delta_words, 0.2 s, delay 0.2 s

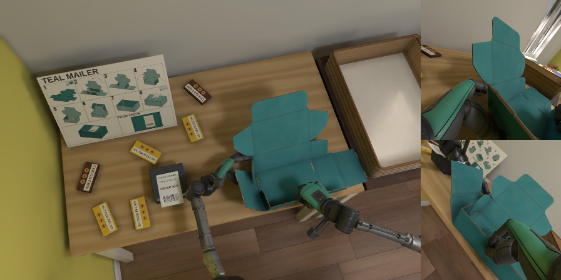R 310 1258 284, -7 99 11, -53 -13 84, 0, tips 16 39 124, 21 53 126, 4 50 123, -13 45 121, -28 49 109. L 135 1270 382, 86 50 -8, -10 2 -100, 95, tips 16 5 124, 21 -106 124, 4 -104 125, -12 -105 122, -28 -102 104. Base. Camera 2121, 0 93 37, 100 0 0

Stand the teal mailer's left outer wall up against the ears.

R left 1 down 8 tipaway 0t500532484i498476488m500498499r501499499l500500500 L down 1 away 1 tipaway 0 close 2t501500500i499502500m500500500r500500500l500499499 B500500500
